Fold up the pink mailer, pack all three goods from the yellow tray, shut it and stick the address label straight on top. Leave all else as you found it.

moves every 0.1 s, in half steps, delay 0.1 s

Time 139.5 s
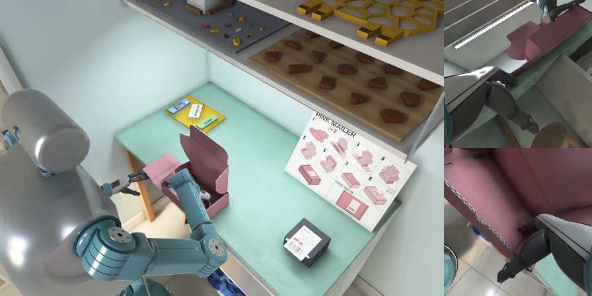C547 R473783429490592463568534565096t515488623i521605625m504606625e487731362 L406807484576556532449583478096t515512623i521394624m504394626e337754417

L504430513497528508500m500499499
L510426513497532508500
Ri503509496m498500501 L520426512498542510500
L530428510500550514500
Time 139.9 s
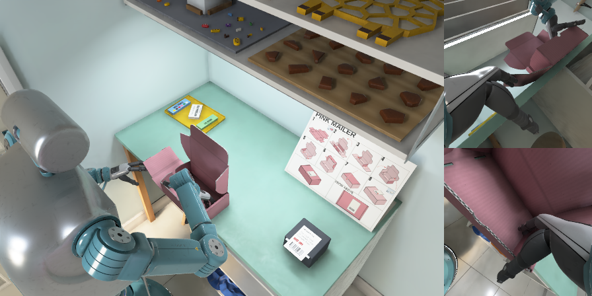C547 R473783429490592463568534565096t515487623i522607624m504606625e487731362 L407792486578561514440579489096t515512623i521394624m504395625e325750424

Rm499500501 L535430507500552517500m500498500e468464621
Rt501502501i503506498 L541434505500552517500i501497499m500500501
Ri502505498 L551440500503550517500
Ri502504498 L559448495504546518500i501496498m500501500
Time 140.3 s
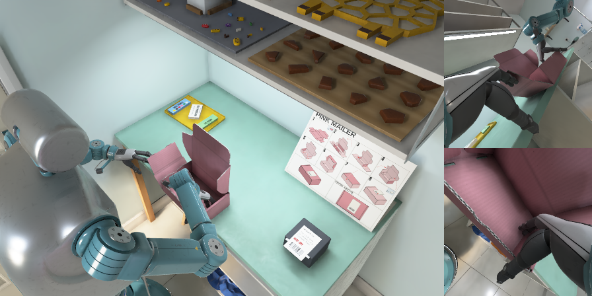C547 R473783429490592462568534565096t515487623i522609623m503606626e487731362 L415778486569571486431571514096t515512623i521397625m504393625e318743448

Ri502503499 L564456491507542518500i501496499
Ri501502499m501500500 L565462489510540518500
Rt500501500i501501499 L569472485514536517500i500495498
Ri501501500 L574482481520532514500
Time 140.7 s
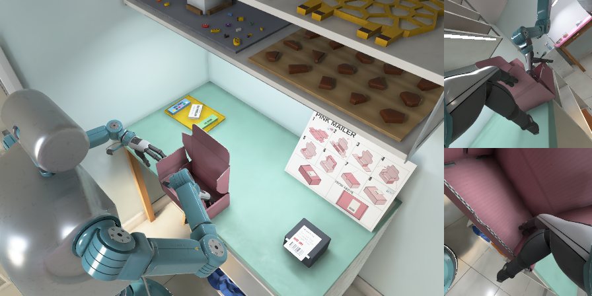C547 R473783429490592463568534565096t516488623i522609623m503606626e487731362 L427769484552581472430559540096t515512623i522394624m504394625e328738468

Rt499501500i501500500 L569492479524526516500
Rt499499500i501499501m501501500 L562498481531520520500
Ri501499501 L551506481539514523500i500499500
Rt500499500i501498501 L540516481545508526500
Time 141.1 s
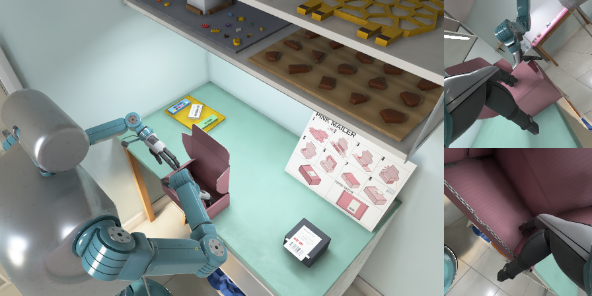C547 R473783429490592463568534565096t515488623i522609623m503606626e487731361 L440768479536592481433539563096t515512623i522392623m504394625e344735477

Ri500498501m502501500 L527522485544502524500i500502501
Ri500497501 L520522489537500520500
Ri500497501 L511514494523500512500i500502501m500499500
Ri500496501
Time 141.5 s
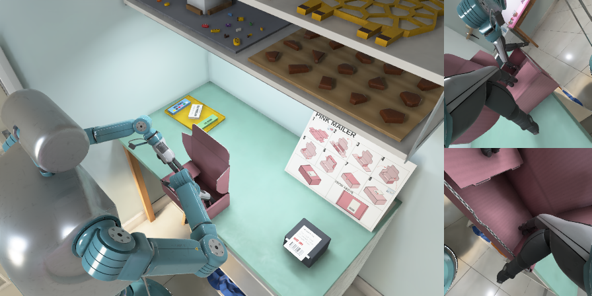C547 R473783429490592463568534565096t515487623i522609623m504606625e487731362 L445772477520598508431509572096t515512623i522393624m504394625e351732481

Li499501500
Ri500495502m501502500
Rt500501501i500494502 L503506503503500503500i499502501
Ri499494502 L506520506517504511500
